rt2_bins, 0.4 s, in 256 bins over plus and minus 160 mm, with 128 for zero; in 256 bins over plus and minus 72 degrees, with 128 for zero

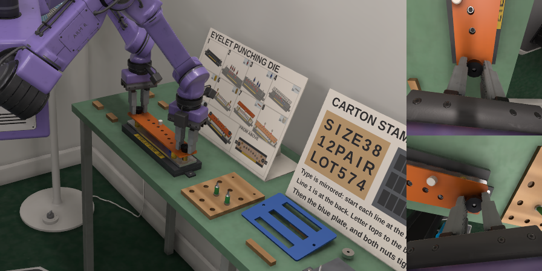R 484 -82 76, 0 1 -100, 71 -71 0, 26. L 399 156 76, 0 0 -100, -98 -18 0, 25. Base. Camera 80 -1436 902, 28 83 -49, 96 -27 8

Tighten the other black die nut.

0 128 128 128 128 128 128 148 128 128 128 128 128 128 149 128 128 128
